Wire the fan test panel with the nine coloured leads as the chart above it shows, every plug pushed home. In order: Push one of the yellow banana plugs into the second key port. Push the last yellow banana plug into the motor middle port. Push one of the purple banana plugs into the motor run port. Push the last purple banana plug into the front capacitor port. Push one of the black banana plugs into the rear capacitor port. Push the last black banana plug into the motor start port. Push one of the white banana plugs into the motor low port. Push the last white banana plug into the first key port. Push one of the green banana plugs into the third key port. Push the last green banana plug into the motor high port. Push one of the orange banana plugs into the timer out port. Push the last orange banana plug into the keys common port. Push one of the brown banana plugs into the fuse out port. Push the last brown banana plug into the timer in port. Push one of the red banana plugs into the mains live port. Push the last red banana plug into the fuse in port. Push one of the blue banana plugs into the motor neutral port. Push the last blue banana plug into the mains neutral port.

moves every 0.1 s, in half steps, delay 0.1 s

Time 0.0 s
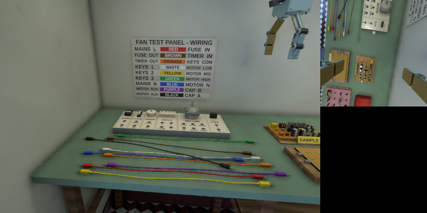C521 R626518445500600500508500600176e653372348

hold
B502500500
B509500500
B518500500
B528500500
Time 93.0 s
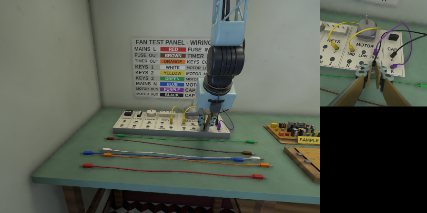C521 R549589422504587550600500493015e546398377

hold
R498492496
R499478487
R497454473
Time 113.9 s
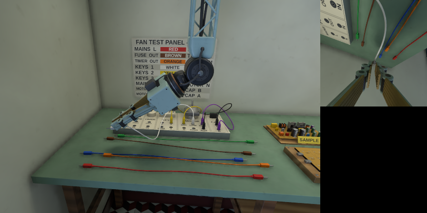C521 R462571396420560506508520402011e535404377

R542412532533484479500
R537416536533484479500
R536420537533486479500
R533422536533486479500
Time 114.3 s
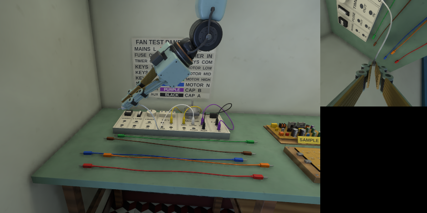C521 R471553402428568512523539411011e542382363

R532424534533486479500
R531424537532486478500
R531424537531486476500
R531424537531486476500
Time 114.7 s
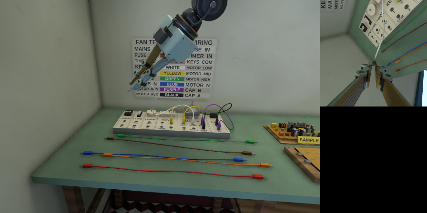C521 R478537409436574521538554424011e547366348

R534424538531486476500
R536428543531488476500
R537434551530488474500
R538442562530490474500
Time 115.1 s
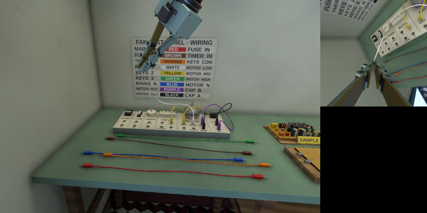C521 R485522417446578531554561442011e551355334

R539448570529490472500
R543460580529492470500
R545468589528492468500
R544480597525492467500
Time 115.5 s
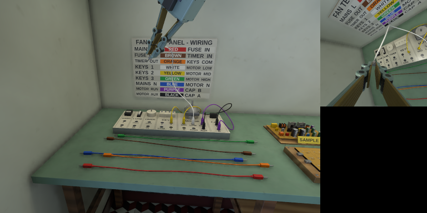C521 R494512430457580542570559459011e553350328

R543490601523492466500
R538508603522492465500
R534528603518492462500
R525556594514492461500
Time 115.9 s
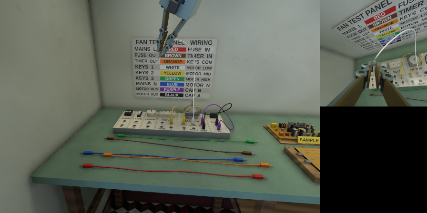C521 R502511449472581551584546473011e552354333

R517578580509490461500
R504576579508488462500
R506612534500488461500
R495594518499484461500
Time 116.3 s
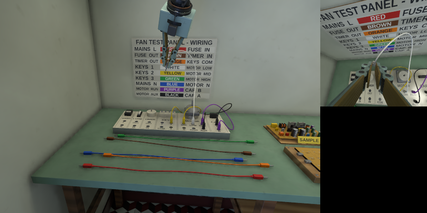C521 R507528465488583555595525482011e543367348

R489600485499484468500
R488592442494490476500
R485574419495496489500
R484566402494500496500
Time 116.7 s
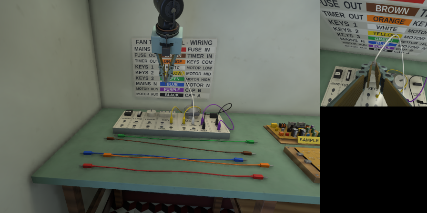C521 R506547463502585553600503493011e532379356

R486568402
R488582412495500498500
R491592428495500498500
R493600453
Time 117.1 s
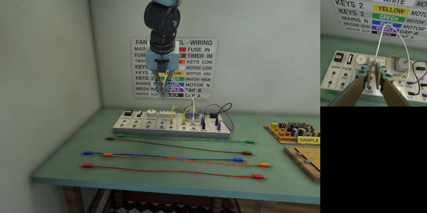C521 R502561444503585552600501493011e524382355

R497596473496502500500
R498574490
R498546496
R500518500
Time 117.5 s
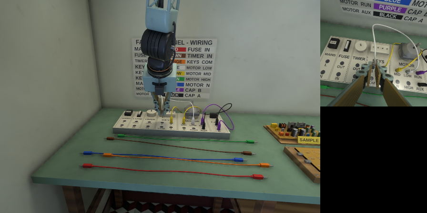C521 R502580437505586550600499492011e516395362

R500506500
hold
hold
hold
